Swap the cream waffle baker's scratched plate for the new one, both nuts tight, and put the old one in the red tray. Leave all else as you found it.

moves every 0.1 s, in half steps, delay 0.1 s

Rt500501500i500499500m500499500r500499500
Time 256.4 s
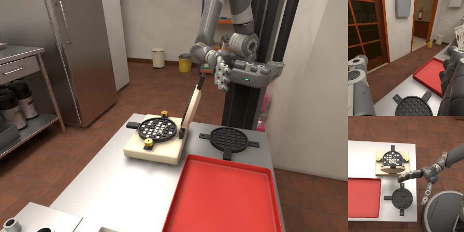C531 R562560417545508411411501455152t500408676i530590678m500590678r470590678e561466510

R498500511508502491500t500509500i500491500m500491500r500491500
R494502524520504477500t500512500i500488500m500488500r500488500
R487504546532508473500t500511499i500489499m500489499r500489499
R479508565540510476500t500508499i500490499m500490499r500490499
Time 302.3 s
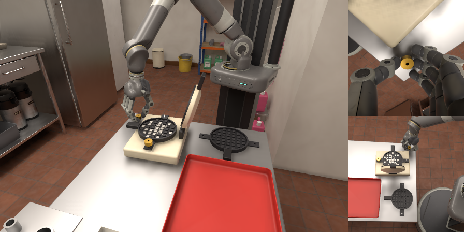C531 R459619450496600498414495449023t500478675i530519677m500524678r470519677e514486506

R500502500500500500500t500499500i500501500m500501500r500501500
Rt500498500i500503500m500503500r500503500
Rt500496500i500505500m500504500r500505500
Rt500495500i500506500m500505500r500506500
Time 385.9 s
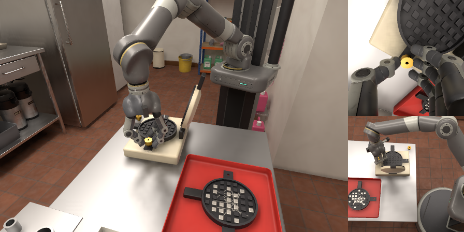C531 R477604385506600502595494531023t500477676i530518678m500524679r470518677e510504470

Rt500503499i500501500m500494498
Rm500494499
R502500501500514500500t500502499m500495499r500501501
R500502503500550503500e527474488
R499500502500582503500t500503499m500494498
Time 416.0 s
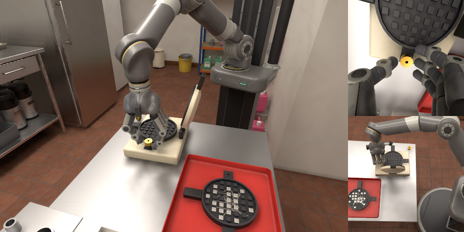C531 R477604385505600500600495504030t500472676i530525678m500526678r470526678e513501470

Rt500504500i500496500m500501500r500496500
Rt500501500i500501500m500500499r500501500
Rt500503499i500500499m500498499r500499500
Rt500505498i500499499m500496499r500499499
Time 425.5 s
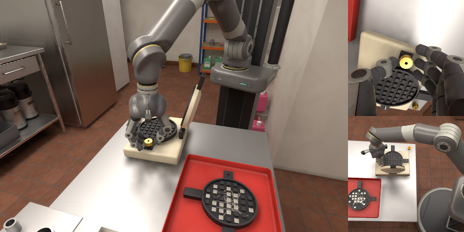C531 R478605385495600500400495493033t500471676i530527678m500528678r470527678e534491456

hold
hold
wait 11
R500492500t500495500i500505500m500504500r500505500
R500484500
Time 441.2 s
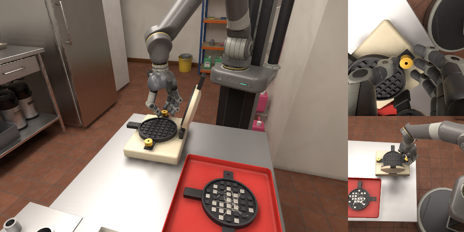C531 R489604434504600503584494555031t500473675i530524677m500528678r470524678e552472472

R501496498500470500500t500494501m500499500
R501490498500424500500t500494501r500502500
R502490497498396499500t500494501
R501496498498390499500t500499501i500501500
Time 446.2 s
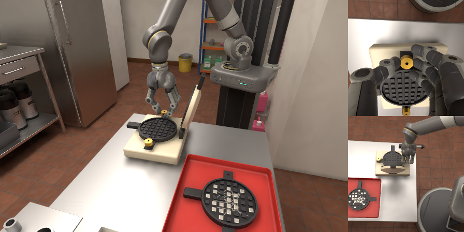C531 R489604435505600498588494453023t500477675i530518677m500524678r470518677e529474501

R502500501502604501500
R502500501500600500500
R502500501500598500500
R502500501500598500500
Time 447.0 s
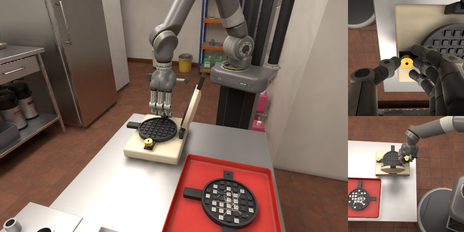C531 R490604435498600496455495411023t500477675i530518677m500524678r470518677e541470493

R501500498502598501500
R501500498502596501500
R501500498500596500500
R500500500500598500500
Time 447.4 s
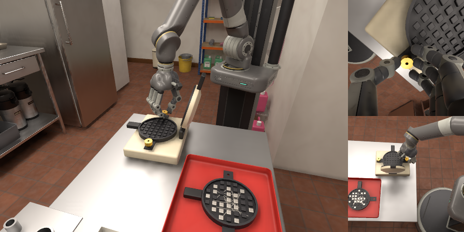C531 R490604434496600498406496466023t500477675i530518677m500524678r470518677e545469487

R501500498500598500500
R501500498502598501500
R498500499502600501500
R498500499500602500500
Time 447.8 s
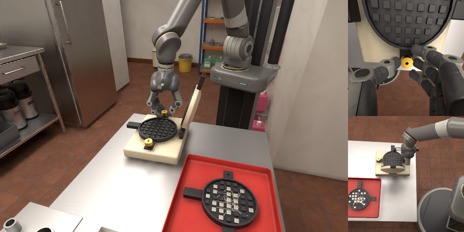C531 R490604434496600502409495541023t500478675i530518677m500524678r470518677e548469482

R498500499500604500500
R498500499500608500500e505506481
R498500499502610501500
R500500500502612501500
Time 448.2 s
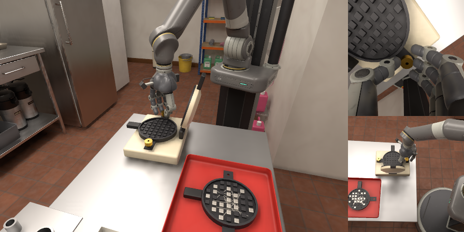C531 R490604434499600505469495595022t500478675i530518677m500524678r470518677e549471477

R496500499500612500500m500492498
R492500501500582500500t500502500m500496499
R490500503500536503500t500499500m500501500
Rt500497500i500502500m500502500r500502500
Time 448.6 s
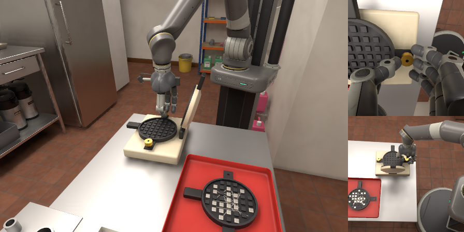C531 R490604433502600505528495596022t500479675i530518677m500524679r470518677e551472474

Rt500496500i500504500m500503500r500504500
Rt500495501i500505500m500504500r500505500
Rt500496501
Rt500496501m500501500
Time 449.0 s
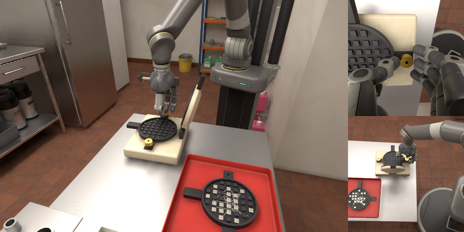C531 R490604434501600505528495596030t500475674i530523677m500529679r470523677e551472474

Rt500496501
R500500500500468500500t500496501
R502494501500422500500t500496501
R500492503501396498500t500496500
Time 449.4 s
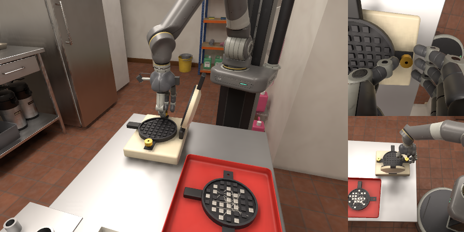C531 R490603434500600505489495599033t500472675i530523677m500528679r470523677e551471476

R500494503500392500500t500499500i500503500r500502500
R500498500500392500500i500503501r500503501
R500500500500394500500i500503501r500503501e487494526
R500500500500396500500t500500501i500502501m500499500
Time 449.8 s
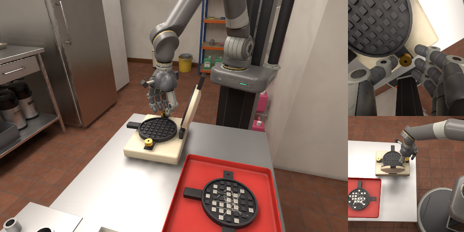C531 R490603434496600503419495559034t500471675i530526678m500528679r470526678e549469481

R500498500498398499500
R502498501498400499500r500501500
R500500503500402500500
R500500500500402500500
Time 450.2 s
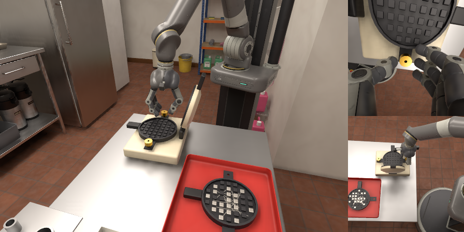C531 R490602434495600500400495495033t500471676i530527678m500528679r470527678e547468486

R500500500500402500500
R499500502500404500500
R499500502501404498500
R500500500501404498500
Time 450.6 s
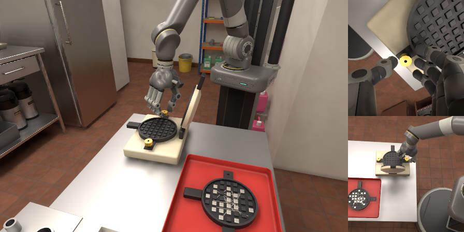C531 R490602434496600497431495428033t500471676i530527678m500527679r470527678e544469490

R500500500498404499500
R500500500498404499500e475506526
R500500500500404500500
R497500500500404500500
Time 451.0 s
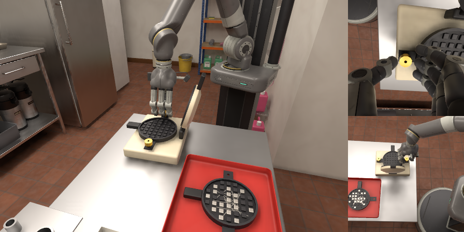C531 R490602434500600495499495400033t500471676i530527678m500527679r470527678e539470495

R498500499500404500500
R500500500500402500500
R500500500500400500500
R500500500501398498500
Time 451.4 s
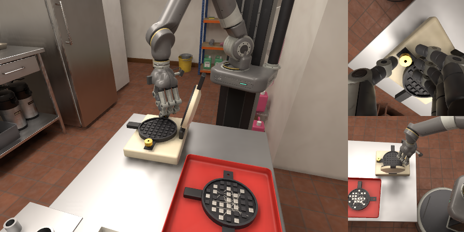C531 R490602434503600496569495428033t500471676i530527678m500527679r470527678e534472499

R498500499501396498500
R500502500500394500500
R500500500498394499500
R500502500498394499500e470518519
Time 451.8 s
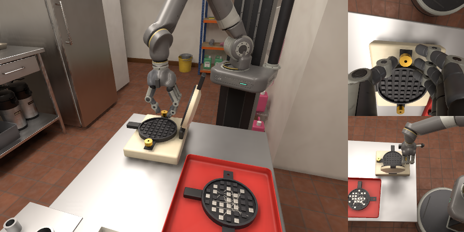C531 R490602434505600501599495511033t500471676i530527678m500527679r470527678e528475502

R498508499500392500500
R500512497500408500500t500506500i500495500m500494500r500495500
R500506497500452500500
Rt500505500i500495500m500494499
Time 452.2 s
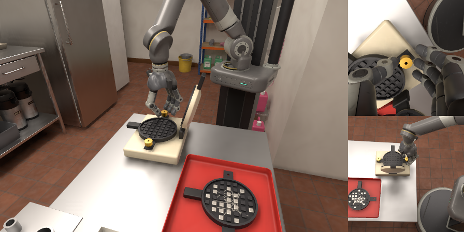C531 R489604434504600503580495560026t500475676i530524678m500524679r470524678e523478504

Rt500501500i500500499m500498499r500501500
R501502498500500500500t500503499i500500499m500497499r500500499
Rt500506497i500498499m500495498r500498499
Rt500507497
Ri500497500m500494498r500497500
Rt500506498
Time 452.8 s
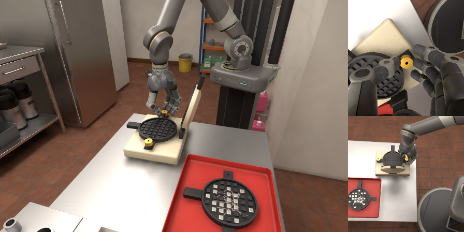C531 R489604434504600503580495560023t500477675i530520677m500524678r470520677e523478504

hold
Rm500493499
R503500500500518500500
R500500500500560500500
R500500500500594500500
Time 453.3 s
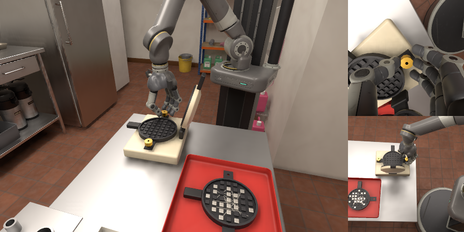C531 R489604434505600503586495550023t500477675i530519677m500524679r470520677e524478503

R499498504500606500500i500499500m500493498r500499500
R499498504500606500500
R500500503500606500500
R503500502500606500500t500506499
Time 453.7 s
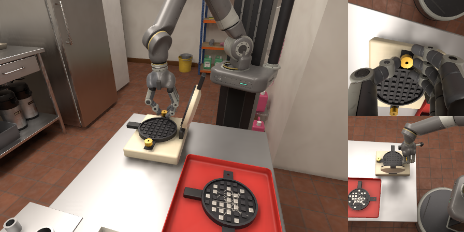C531 R489604434505600499596494472023t500478675i530518677m500524679r470519677e529474500

R503498502502604501500m500492498
R503500502502602501500
R503500502500600500500t500507498i500499500r500499500
R503500502500598500500
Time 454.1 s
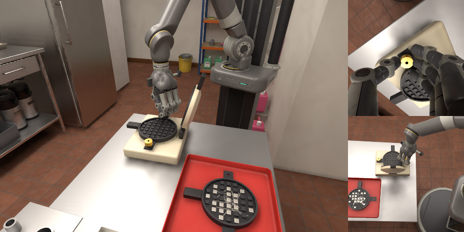C531 R489604435502600496538495407022t500478675i530518677m500524679r470519677e536471496

R504500501500596500500m500491497
R504500498500596500500
R504500498500598500500t500504499m500493498r500501500e518494486
R504500498500598500500i500501500
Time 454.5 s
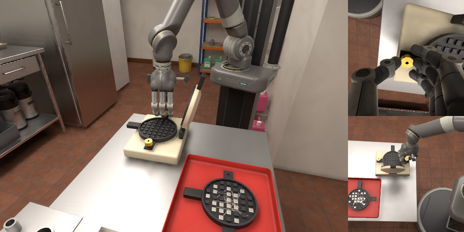C531 R490604435499600495473495404022t500478675i530517677m500524679r470518677e541469492

R504500498500596500500t500503499
R502500497500596500500
R501500498502596501500
R501500498502596501500t500504499m500492498
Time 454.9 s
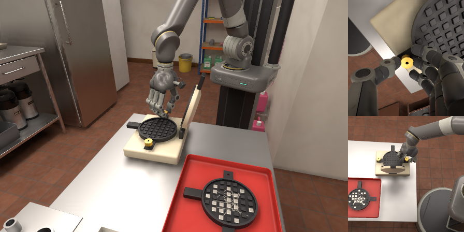C531 R490604434496600498410495457023t500478676i530518677m500524679r470519677e545469488

R502500497500598500500t500505498
R500500497500598500500i500499500m500491497r500499500
R500500497500600500500
R500498497500602500500
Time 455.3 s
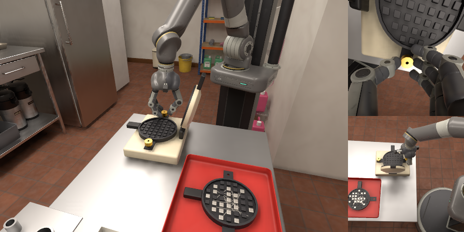C531 R490604434496600501402495522022t500478675i530518677m500524679r470519677e548469482

R500498497502604501500t500505499
R500500497502606501500
R498500499500608500500e505506481
R497500500500610500500t500504499i500501500m500492498r500501500
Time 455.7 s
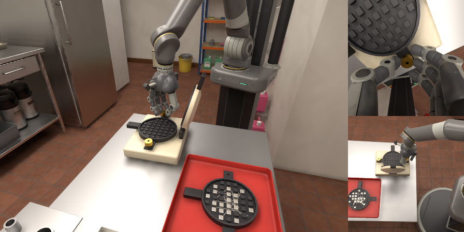C531 R490604434498600505449495586022t500478676i530517677m500524679r470518677e550471477

R497500500502610501500t500503499m500493498
R493500499502604501500t500501499m500495498
R489502501500564503500t500501500m500499500
Rt500499500m500501500
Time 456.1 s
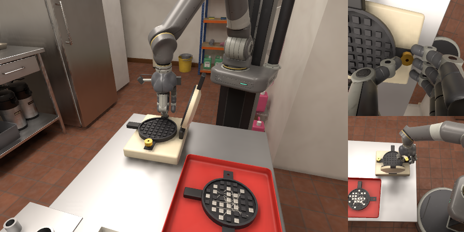C531 R491604433502600505525495597021t500479675i530518677m500524679r470519677e552472473

R492502504500502500500t500497501i500502500m500503500r500502500
R491502505500500500500t500495501i500503500m500504500r500503500
Rt500494501i500505500m500505500r500505500
R495502503t500490501i500506500m500503499r500506500
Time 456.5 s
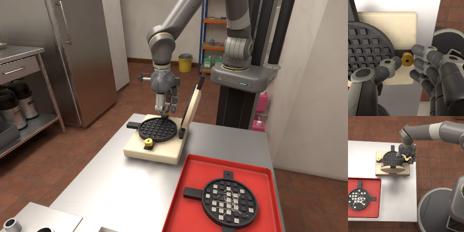C531 R490604433502600505529495596025t500478675i530520677m500527679r470521677e552472473

Rt500490501i500506501m500500499r500505501
Rt500489502
Rt500489502
R500502500500492500500m500499500r500501500
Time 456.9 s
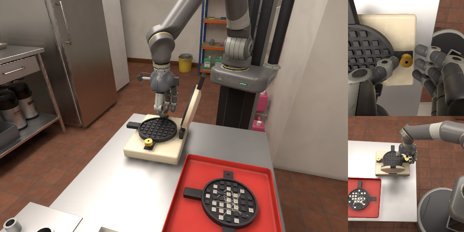C531 R489604434502600505529495596033t500472675i530526678m500528678r470526678e552472473

R502498501500450500500t500492502i500501500
R503494502500408500500
R502494504500390500500t500498501
R499496502500388500500t500504500
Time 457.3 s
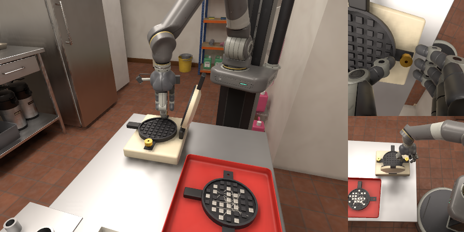C531 R490603434499600505482495598040t500464677i530527678m500528678r470527678e551470477

R500500500500390500500t500506499
R500500500500394500500e487494526
R500498500500396500500
R499498502500398500500
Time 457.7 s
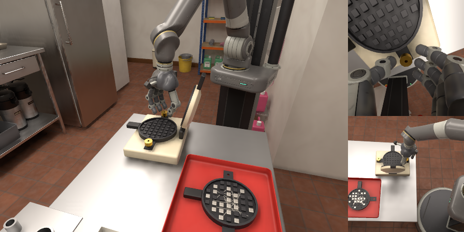C531 R490602434496600502410495543035t500469676i530527678m500528678r470527678e549469482

R502500501500400500500
R502500501500402500500
R499500502500404500500
R499500502498404499500
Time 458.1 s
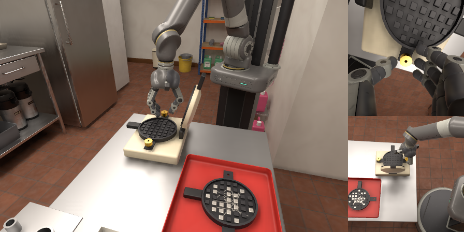C531 R490602434495600499403495477034t500470676i530527678m500528678r470527678e547468487

R500500500500404497500
R500500500501404498500
R500500500500404500500
R500500500500404500500
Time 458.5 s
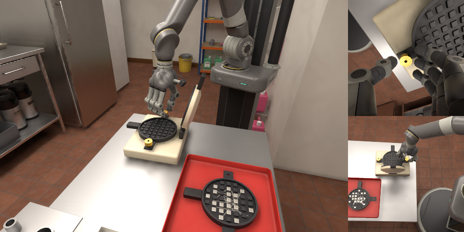C531 R490602434497600496445496417034t500470676i530527678m500528678r470527678e543469491

R499500502500404500500e476508524
R497500500498404499500
R497500500498404499500
R500500500500402500500
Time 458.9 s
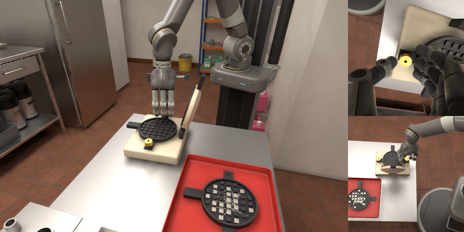C531 R489602434501600495517495402034t500470676i530527678m500528678r470527678e538470496

R501500498500402500500
R500500500500400500500
R500500500500398500500
R500500500500396500500
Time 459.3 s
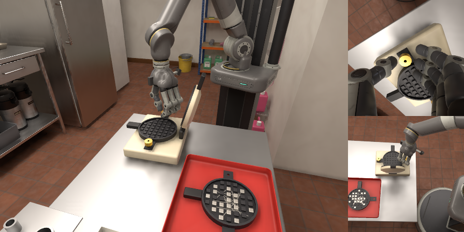C531 R490602434504600497581495442034t500470676i530527678m500528678r470527678e533473499

R500502500500394500500
R498502499500394500500
R498504499501392498500
R498510499500394500500t500503500i500498500m500497500r500498500
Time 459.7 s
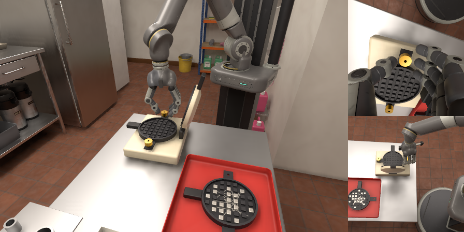C531 R489602434505600501598495520034t500470676i530527678m500528678r470527678e527476502

R498510499500428500500t500505500i500495500m500495500r500495500
R501504498t500505500m500495500
R504502495500496500500t500505500i500495500m500495500r500495500
Rt500501500i500500499m500499500r500501500
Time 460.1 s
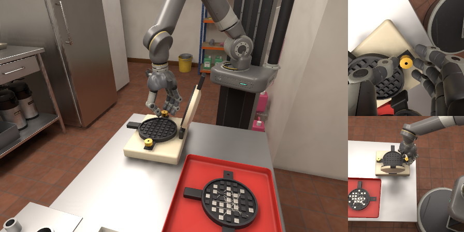C531 R489604434504600503580495559025t500475676i530523678m500524678r470523678e524478503

R501500498t500502499i500500499m500498499r500500499
Rt500505498i500499499m500496498r500499499
hold
Rt500506498i500497500m500495499r500497500
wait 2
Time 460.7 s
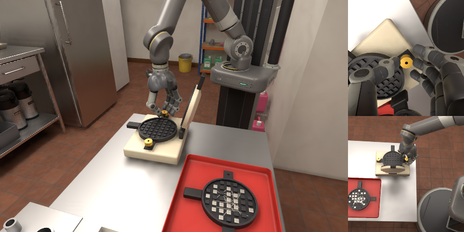C531 R489604434504600503580495559024t500477675i530520677m500524678r470520677e524478503

Ri500499500m500494499
Ri500499500r500499500
Rt500506498
Rm500494498
Rm500493498
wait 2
R500500500500546500500e503498500
R499500502500592500500
R499500502500606500500
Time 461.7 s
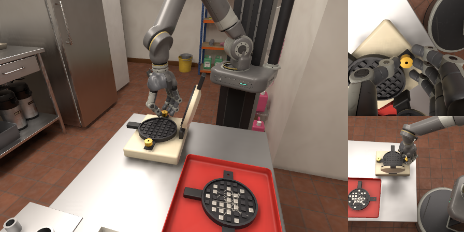C531 R489604434505600502596495528023t500477675i530519677m500523678r470519677e525477502

R500498503500606500500
R500498503500606500500r500499500
R500500503500606500500t500506499
R500500503502606501500i500499500
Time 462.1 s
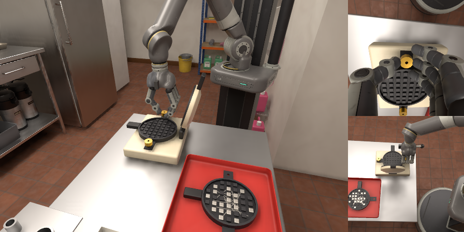C531 R489604434505600498590494458023t500477675i530519677m500523678r470518677e531474499

R503500502502604501500
R503500502500600500500
R503500502500598500500t500506498i500499500m500492498r500499500
R503500500500598500500
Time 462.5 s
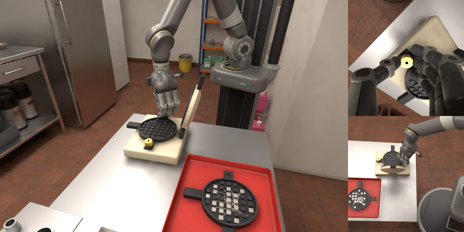C531 R489604435502600495533495406022t500478675i530518677m500524679r470518677e537471495

R503500500500596500500
R503498500500596500500
R504500498502596501500
R504500498502596501500
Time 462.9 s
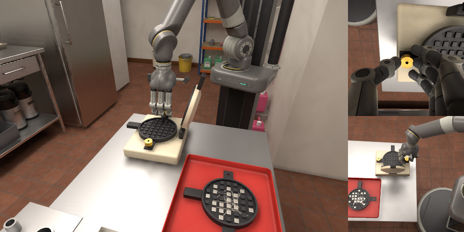C531 R490604435499600495459495409022t500478675i530517677m500524679r470517677e543469490

R502498497500598500500
R501500498500598500500
R502500497500596500500t500505499
R502500497500596500500
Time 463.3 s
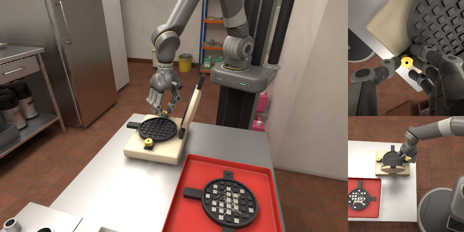C531 R490604434496600498405495470022t500478675i530517677m500524679r470517677e547469486

R500500497502598501500e508502481
R500500497502600501500t500504499m500492498r500501500
R500500497500600500500t500503499i500501500m500493498
R500500497500602500500t500502499r500502500
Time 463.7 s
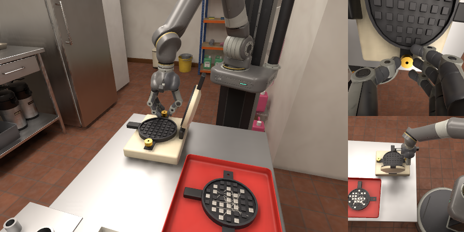C531 R490604434496600502407495537023t500478676i530517677m500524679r470517677e549469481

R498500499500606500500
R498500499502608501500
R497500500502608501500t500503499r500499500
R497500500500576500500t500502499m500497499r500499500
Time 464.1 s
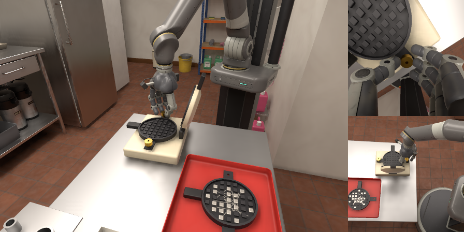C531 R490604434499600505464495593022t500478675i530518677m500524679r470519677e551471475

R496500499500530500500t500499500m500501500r500501500
Rt500497501i500502500m500502500r500502500
R493500499500500503500t500496501i500504500m500503500r500504500
Rt500494501i500505500m500504500r500505500
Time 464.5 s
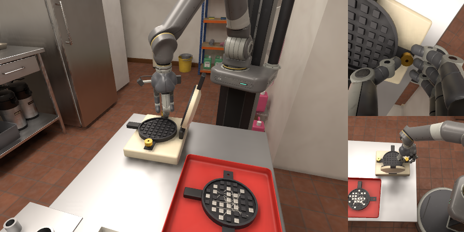C531 R491604434500600505487495599024t500478675i530520677m500526679r470520677e551471475

Rt500492501i500506501r500506501
Rt500490501i500505501m500501499
Rt500489502i500504501r500503501
Rt500489502r500502500
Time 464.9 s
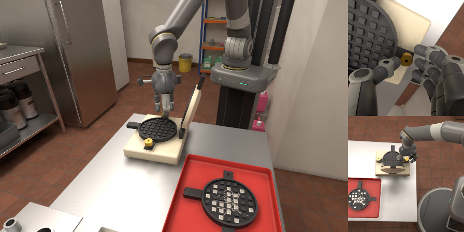C531 R490604434500600506487494599029t500476674i530525678m500528678r470525678e551471475

Rt500488502
R494498498500466500500t500488502
R494492498498420499500t500487503
R499492502498396499500
